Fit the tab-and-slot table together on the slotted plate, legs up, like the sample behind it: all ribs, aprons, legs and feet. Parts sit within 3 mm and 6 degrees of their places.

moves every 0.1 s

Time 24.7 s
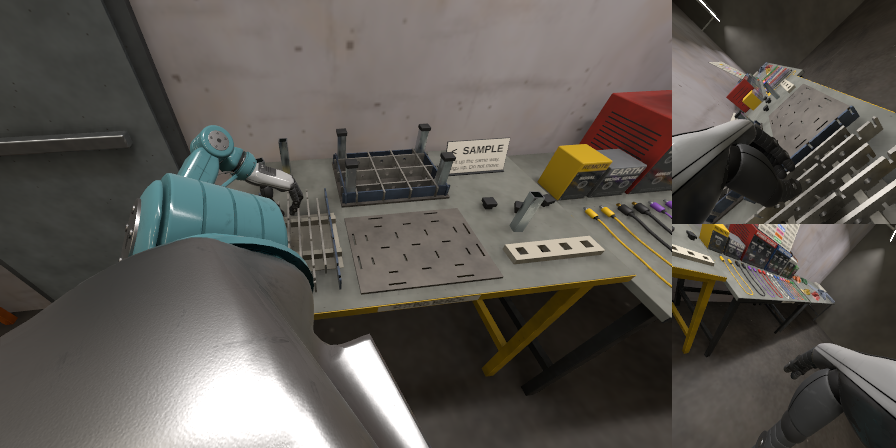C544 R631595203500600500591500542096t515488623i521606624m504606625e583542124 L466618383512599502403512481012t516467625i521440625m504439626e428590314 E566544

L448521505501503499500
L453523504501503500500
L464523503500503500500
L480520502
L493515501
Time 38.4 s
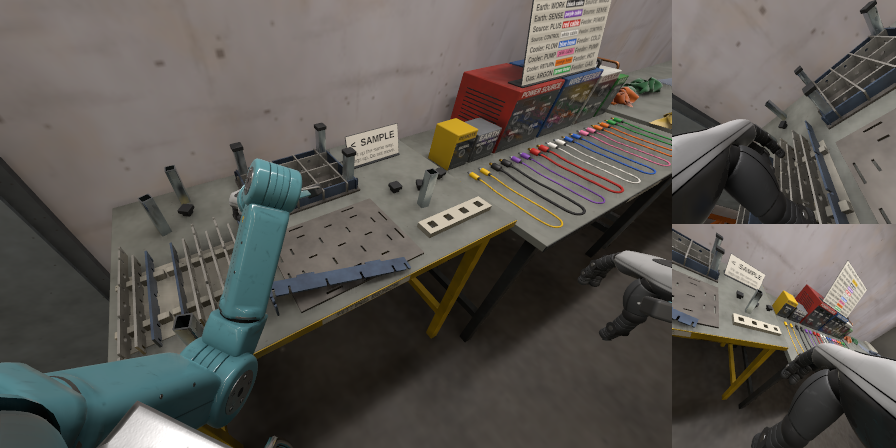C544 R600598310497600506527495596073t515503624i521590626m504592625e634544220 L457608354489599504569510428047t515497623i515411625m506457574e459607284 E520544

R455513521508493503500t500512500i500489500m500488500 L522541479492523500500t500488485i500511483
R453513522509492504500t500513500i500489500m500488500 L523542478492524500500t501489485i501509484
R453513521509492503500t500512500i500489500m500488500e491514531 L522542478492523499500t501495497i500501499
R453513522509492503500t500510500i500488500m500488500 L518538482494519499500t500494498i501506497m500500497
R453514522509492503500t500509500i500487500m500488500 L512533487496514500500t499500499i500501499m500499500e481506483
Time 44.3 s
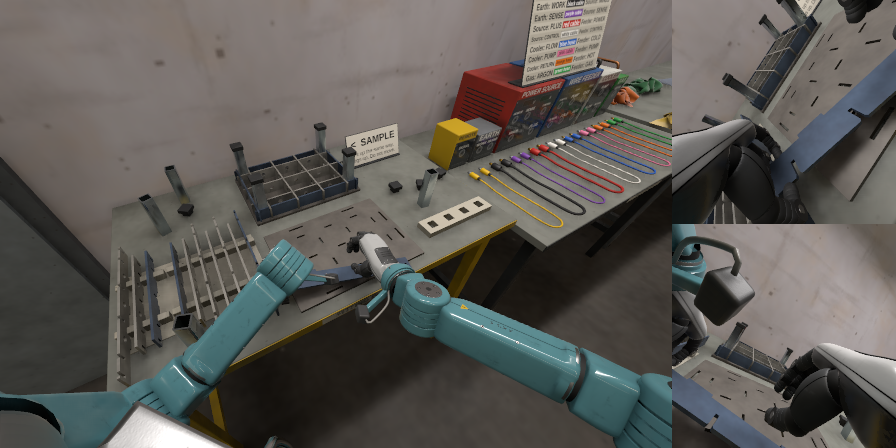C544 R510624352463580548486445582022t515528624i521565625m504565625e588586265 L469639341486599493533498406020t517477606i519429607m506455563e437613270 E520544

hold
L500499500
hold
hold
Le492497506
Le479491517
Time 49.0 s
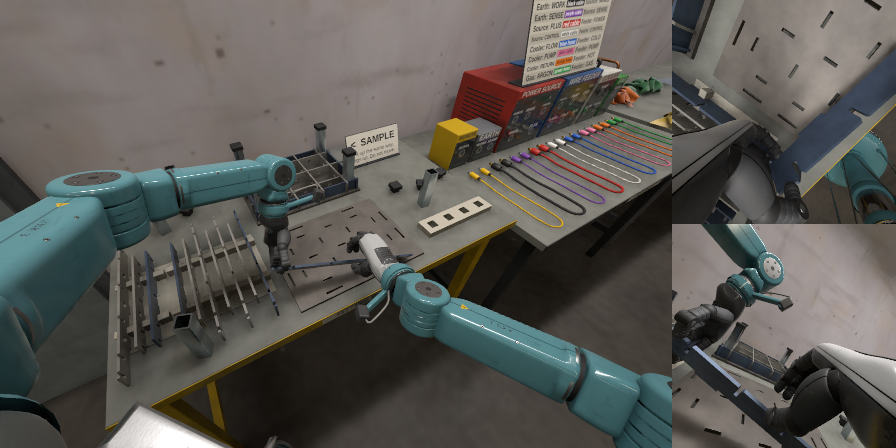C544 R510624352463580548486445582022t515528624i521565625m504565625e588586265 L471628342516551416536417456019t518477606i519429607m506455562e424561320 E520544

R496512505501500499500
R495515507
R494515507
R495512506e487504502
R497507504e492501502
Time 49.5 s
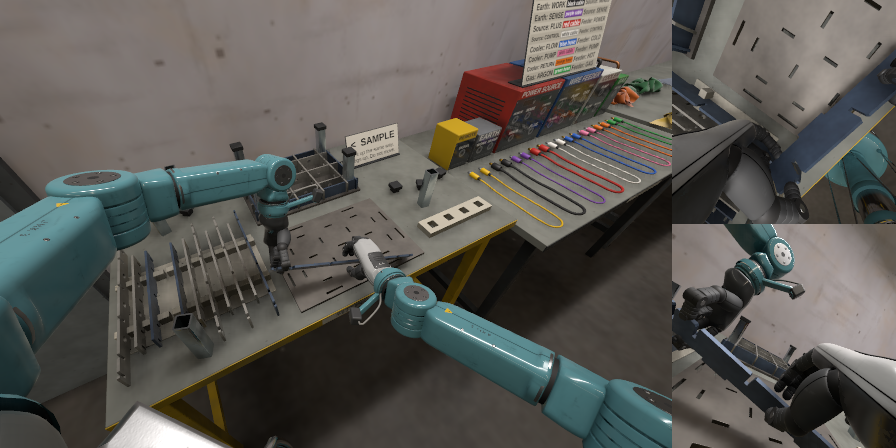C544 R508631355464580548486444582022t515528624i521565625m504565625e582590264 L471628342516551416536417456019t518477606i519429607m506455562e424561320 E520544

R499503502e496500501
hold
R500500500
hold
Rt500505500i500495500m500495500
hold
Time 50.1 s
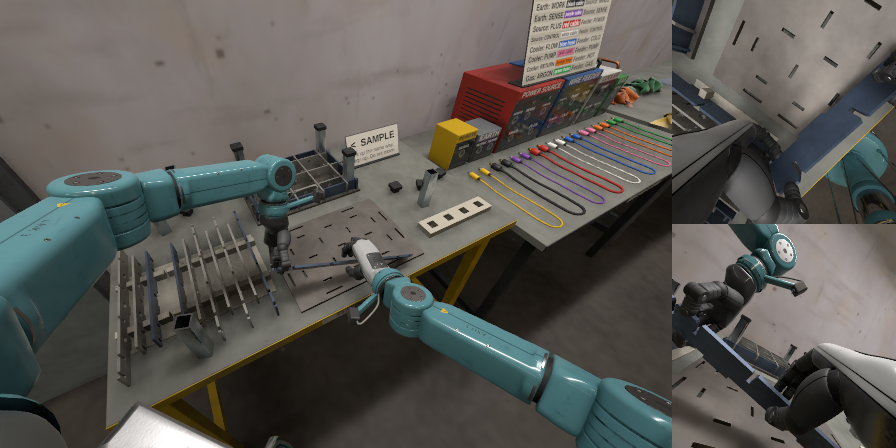C544 R508632356464580548486444582017t515531624i521563626m504563625e580590265 L471628342516551416536417456019t518477606i519429607m506455562e424562320 E520544

Rt500505500i500494500m500495500
Rt500505500i500494500m500495500
Rt500504500i500494500m500495500
Rt500504500i500494500m500495500
Rt500505500i500494500m500495500
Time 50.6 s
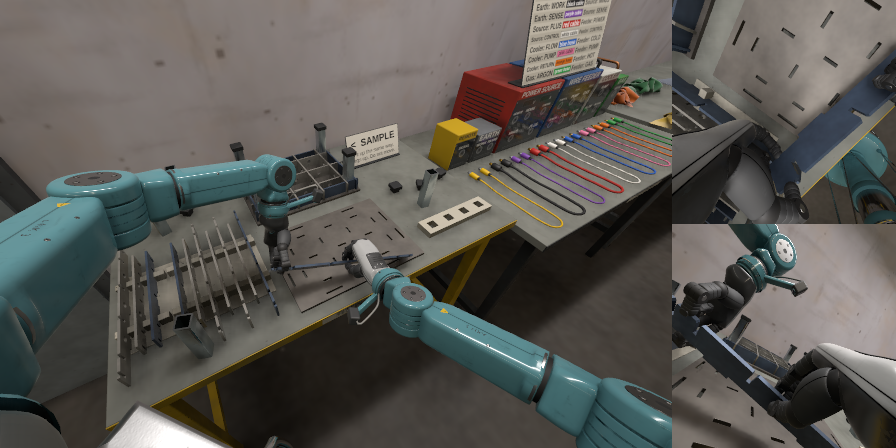C544 R508632356464580548486444582003t515537625i521555626m504555626e580590265 L471628342516551416536417456019t518477606i519429607m506455562e424562320 E520544

Rt500505500m500495500
Rt500505498i500495498m500499499
Rt501513494i499490495m500497497
Rt502521491i498486493m500494496
Rt502521491i498485493
Rm501493497
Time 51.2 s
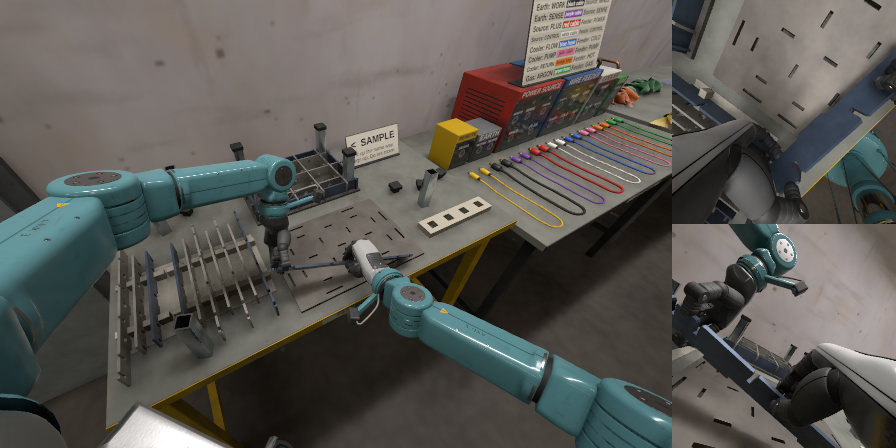C544 R508632356464580548486444582000t515539624i519553625m504554625e580590265 L471628342516551416536417456020t518477606i519429607m506455562e424562320 E520544

Lt502483494i501517493
Lt501494498i500506498
Lt500501500i500500501
Li500499500
Lt499502500i500499499
Lt499503500i500499499
Lt498506500i499496499m500500502
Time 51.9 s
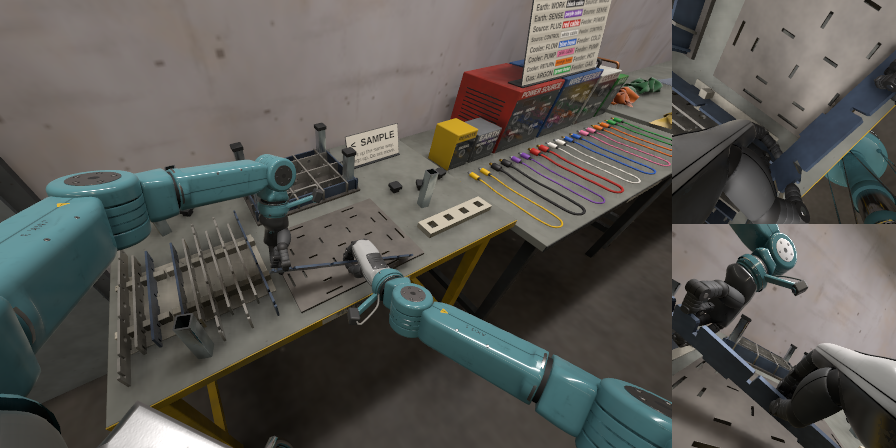C544 R508633356464580548486444582000t515539624i519553625m505554625e580590265 L471628342516551416536417456024t518480606i519425608m506455562e424562320 E520544

Lt498509507i498491506m500501506
Li496491507m500502507
Lt498505505i497495505m500501507
Li499500501m500500506
hold
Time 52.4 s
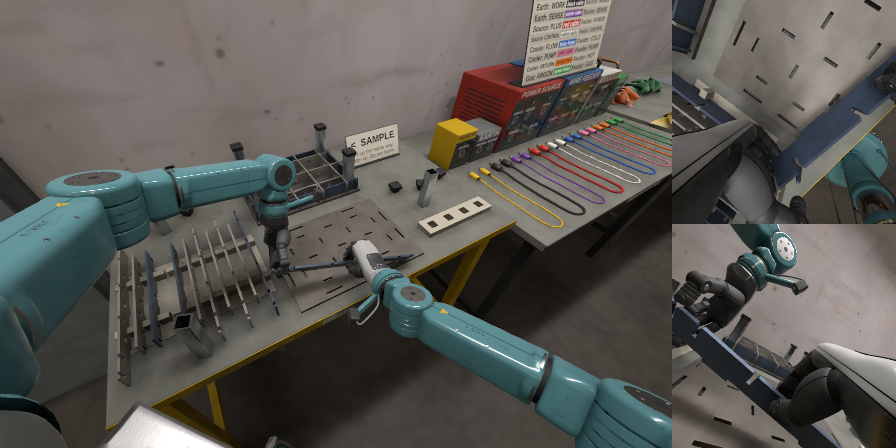C544 R508633356464580548486444582000t514539624i519553625m505554625e580590265 L471628342516551416536417456037t515489613i515416614m506457572e424561320 E520544

L500500500i500501500
L500499502
L499496506
L498492511
L497490516
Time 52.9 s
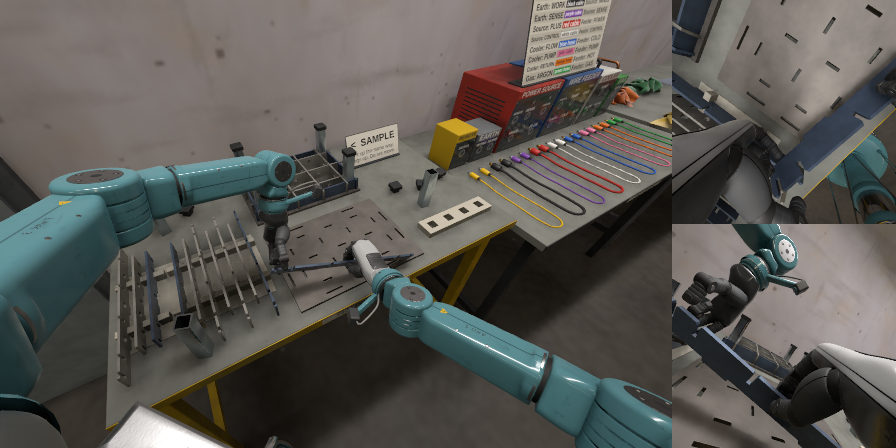C544 R508633356464580548486444582000t514539624i519553625m505554625e580590265 L470626345516551416536417456037t515489613i515417614m506456574e425561321 E520544

L497489519m500500501
L497487518
L498486512
L499484505501500500500
L498479501506502501500
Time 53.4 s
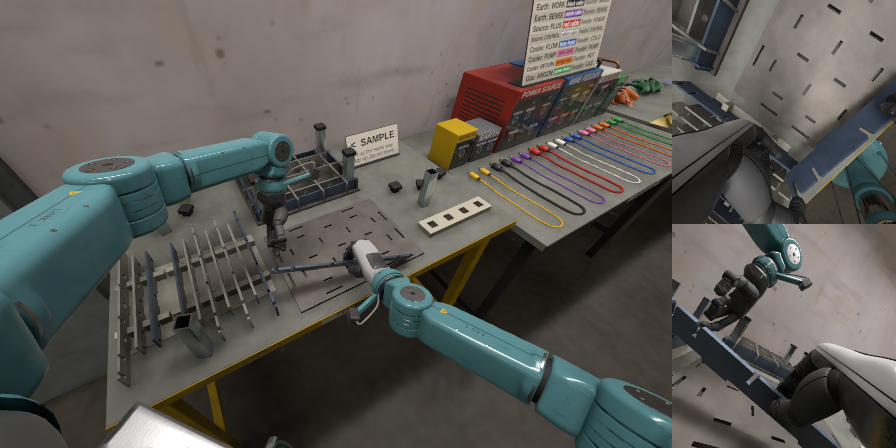C544 R508633356464580548486444582000t514539624i519553625m505554625e580590265 L469619352516552416536417456037t515489613i515417614m506457575e430558322 E520544

L496475501512503501500e475481498
L495474500520505501500
L495476500527506501500
L495477499531507501500
L494476499531507501500
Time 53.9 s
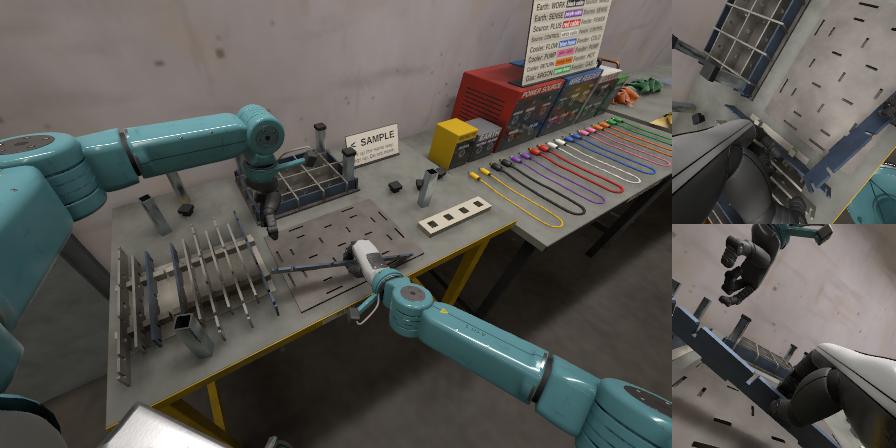C544 R508633356464580548486444582000t514539624i519553625m505554625e580590265 L466608353508580441532442425037t515489613i515417614m506457575e413548318 E520544

R500495499 L494476500531508501500
R500491500 L494477500531508501500
R500483500 L494479499529507501500
R501477499 L494482499525506500500
R503476500498499498500 L496487499518504500500
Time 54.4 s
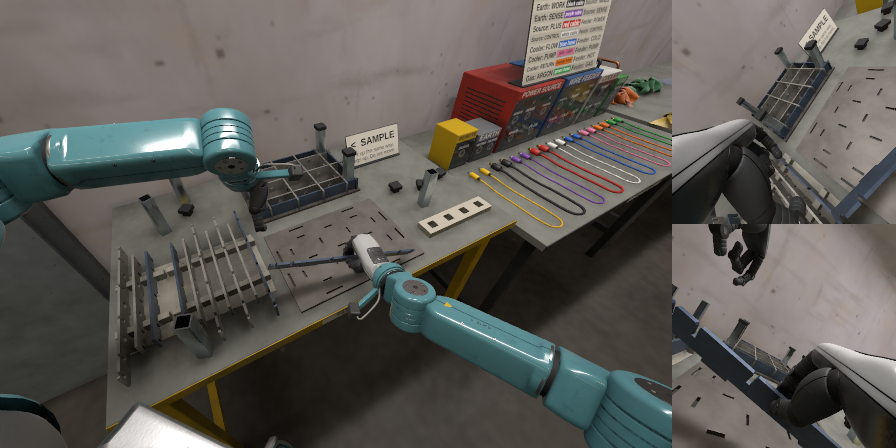C544 R508627356464580549486444582000t514539624i519553625m505554625e583587266 L463597355501599490522490403037t515489613i515417614m506457575e399544310 E520544

R505483502496498496500 L498493499511503501500
R507492504493496493500
R508499504491494491500 L499500500501500500500
R508502504490493489500
R508505504489493489500e496457522 L500500500500500500500
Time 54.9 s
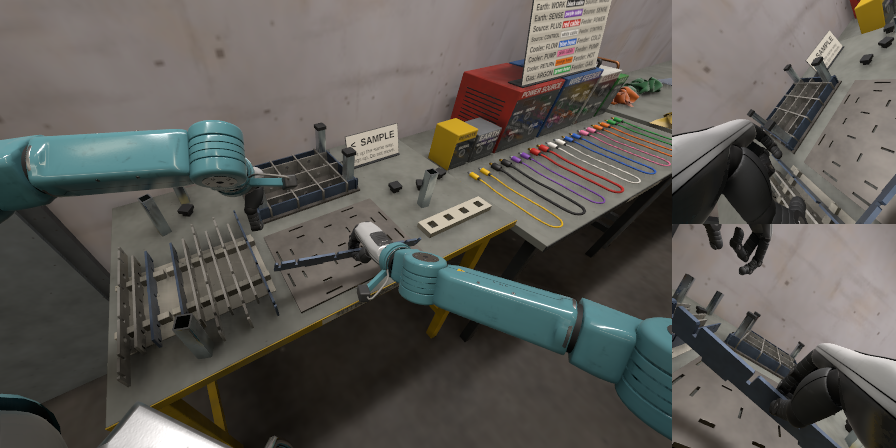C544 R511624357472589535472457586000t514539624i519553625m505554625e586572275 L462595356500600500520500402037t515489613i515417614m506457575e396544308 E520544

R509506504489494489500e490456522
R509506504489494489500e484456520
R509505504489494489500e479457518
R509504504489494490500e473459516
R508503504491495491500e470466513
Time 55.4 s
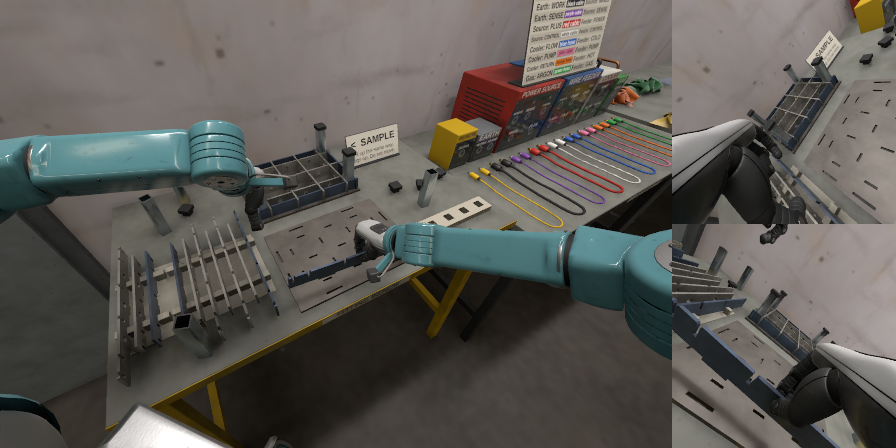C544 R516629358488598515456482588000t514539624i519553625m505554625e577551285 L462595356500600500520500402037t515489613i515417614m506457575e397544308 E520544

R505501504492496492500e472476508
R503503503494497494500e480493505
R503507502496498496500
R504510501497499498500
R502509500
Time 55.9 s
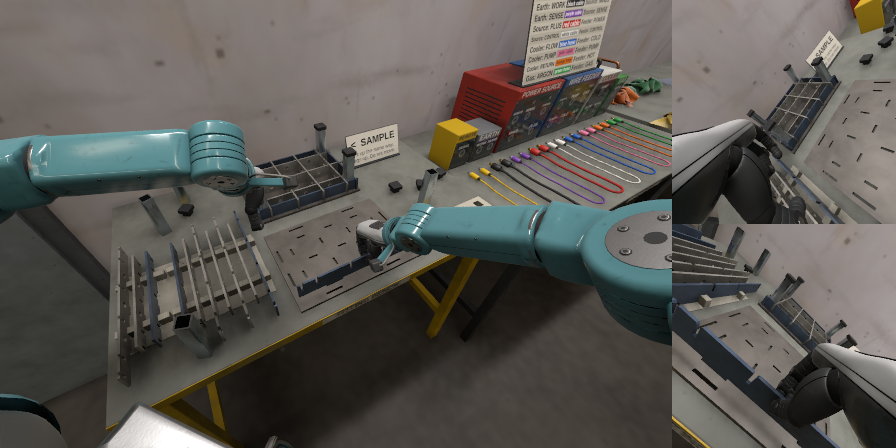C544 R519633359497600505450494587000t515539624i519553625m505554625e569548286 L462595356500600500520500402037t515489613i515417614m506457575e397544308 E520544

R501505499
R500501499
hold
hold
hold
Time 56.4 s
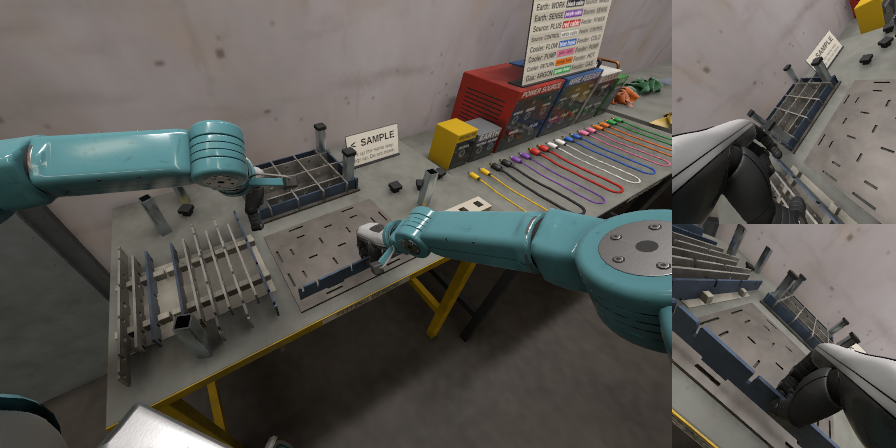C544 R519634359497600505450495587000t515539624i519553625m505554625e569550286 L462595356500600500520500402037t515489613i515417614m506457575e397544308 E520544

Lt500501501i500498502m500500501
Lt501506506i501492507m499498515
Lt501514510i503484510m498484537
Lt500519508i505483507m498451546
Lt498515503i505487502m499442532
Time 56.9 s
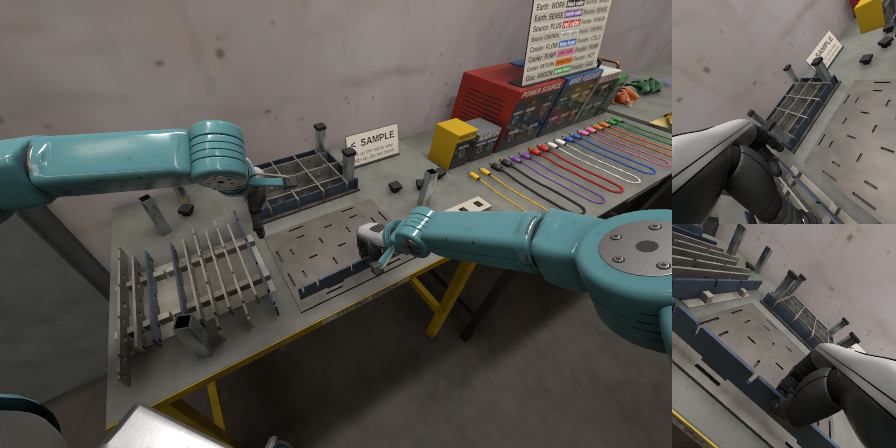C544 R519634359497600505450495587000t515539624i519553625m505554625e569550286 L462595356500600500520500402079t515506624i519398625m504426621e397544308 E520544

Lt501508500m500460512
Lt500504500m500480501
Lm500492500
hold
hold
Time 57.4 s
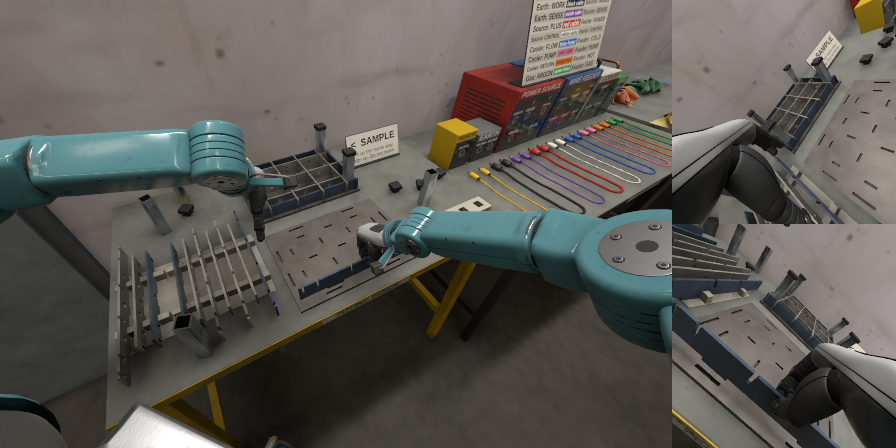C544 R519634359497600505450495587000t515539624i519553625m505554625e569550286 L462595356500600500520500402096t515512623i521394624m504394626e397544308 E520544

R500499500e503504499
R500501500501500501500e504507499
R500503499e504507499 L500500499
R500504498502500501500
R499506498502500502500
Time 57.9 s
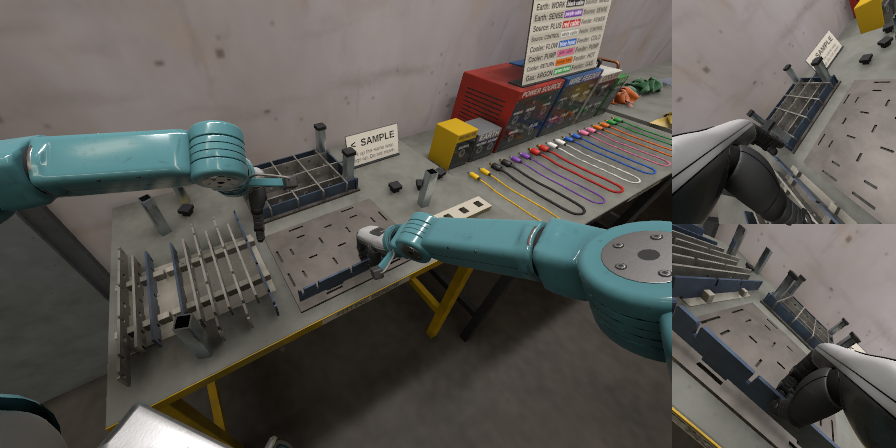C544 R519636359496600507450492586000t515539624i519553625m505554625e570553286 L462595356500600500520500402096t515512623i521394624m504394626e397544308 E520544

R500506498502499502500e505509498
R500506498502500501500e506511497
R500505498501500501500e504510498
R500504499e501507499
R500503500e500507499
